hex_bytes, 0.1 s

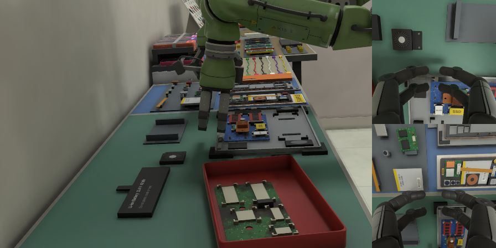R 63 249 1197, 0 100 0, 99 0 -12, 28, tips 19 -22 131, 18 22 131, -18 22 131, -18 -22 130. L 29 289 904, -16 99 1, 11 0 99, 17, tips 18 17 130, 18 -17 130, -18 -17 131, -18 16 130. Base. Camera 324, -2 29 96, 100 8 0

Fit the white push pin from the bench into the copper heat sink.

800800800800800800C878008008008008008008008008008008008007FF8057F88158AA7DEDDA800800800800800800800800800800800800800800800
